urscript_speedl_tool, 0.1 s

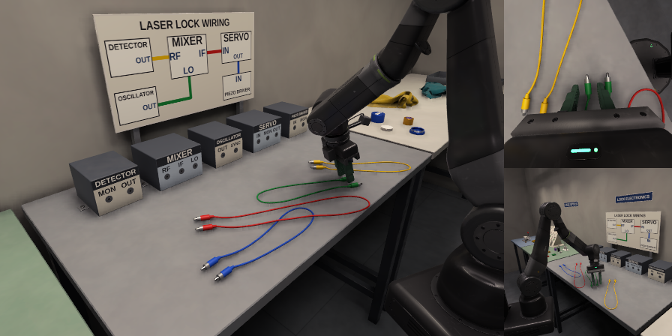R 274 441 849, 32 94 12, 34 0 -94, 34. Base. Camera 462, 0 44 90, 100 0 0

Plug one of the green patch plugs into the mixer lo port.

speedl(in_tool([-0.004, 0.002, 0.013, 0.00, 0.00, 0.00]), a=5)
rq_move(255)
set_base([0.000, 0.000, 0.00])
